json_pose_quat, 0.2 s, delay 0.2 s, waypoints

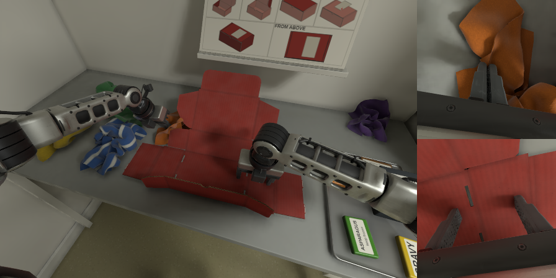R 417 -83 856, 14 -1 -99, -10 -99 0, 80. L 594 246 858, 36 -30 -88, -20 -95 24, 2. Base. Head 9 49. Camera 114 11 1359, 65 10 -75, 15 -99 0
{"right": {"position": [0.417, -0.083, 0.856], "rotation": [0.003, 0.996, -0.051, 0.070], "gripper": 0.080}, "left": {"position": [0.594, 0.246, 0.858], "rotation": [0.140, 0.967, -0.076, 0.199], "gripper": 0.002}, "base": [0.000, 0.000, 0.000], "head": [0.150, 0.850]}

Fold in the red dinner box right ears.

{"right": {"position": [0.417, -0.083, 0.844], "rotation": [0.002, 0.996, -0.051, 0.068]}, "left": {"position": [0.594, 0.251, 0.863], "rotation": [0.141, 0.968, -0.076, 0.194], "gripper": 0.006}, "head": [0.150, 0.849]}
